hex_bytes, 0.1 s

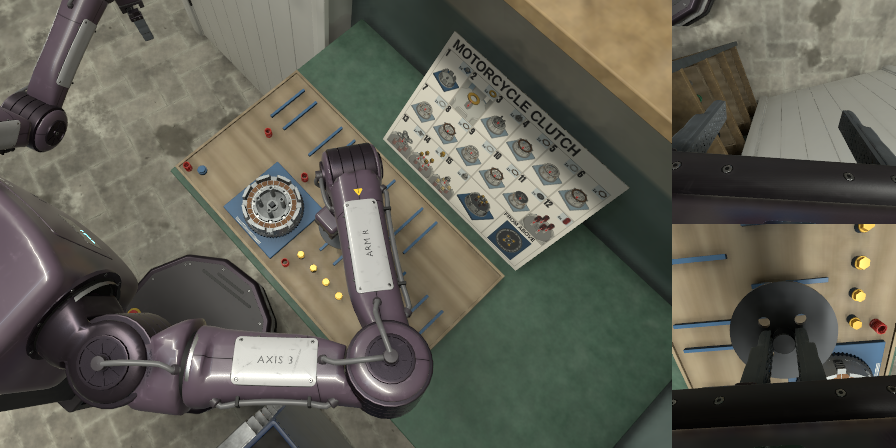R 27 939 254, 0 100 0, -74 0 -67, 21. L -427 929 730, -1 100 0, -39 -1 92, 110. Base. Camera 1056, 1 97 26, 100 -1 0

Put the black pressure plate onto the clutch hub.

7008887DF800800800FFF800800800800800800000800800800
